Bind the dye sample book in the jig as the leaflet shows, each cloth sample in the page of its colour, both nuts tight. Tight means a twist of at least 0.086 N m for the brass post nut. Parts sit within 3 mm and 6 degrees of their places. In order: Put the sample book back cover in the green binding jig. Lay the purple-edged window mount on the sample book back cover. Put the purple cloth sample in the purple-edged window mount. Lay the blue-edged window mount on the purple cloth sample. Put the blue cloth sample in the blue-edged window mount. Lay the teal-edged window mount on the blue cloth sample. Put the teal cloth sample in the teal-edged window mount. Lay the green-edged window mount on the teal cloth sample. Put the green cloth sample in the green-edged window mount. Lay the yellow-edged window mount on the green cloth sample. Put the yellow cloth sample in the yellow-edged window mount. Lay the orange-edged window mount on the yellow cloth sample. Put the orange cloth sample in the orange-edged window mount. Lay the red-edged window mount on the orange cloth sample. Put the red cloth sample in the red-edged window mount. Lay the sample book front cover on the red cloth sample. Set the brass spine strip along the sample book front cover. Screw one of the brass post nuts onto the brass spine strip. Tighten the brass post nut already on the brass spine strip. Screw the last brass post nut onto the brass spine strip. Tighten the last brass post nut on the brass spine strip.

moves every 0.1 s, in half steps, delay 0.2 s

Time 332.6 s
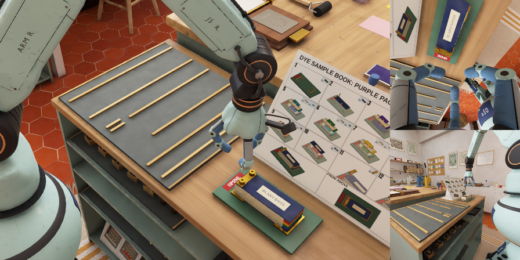C545 R527681410500600500420500440040t500472633i524514632m476514633e463559402

done
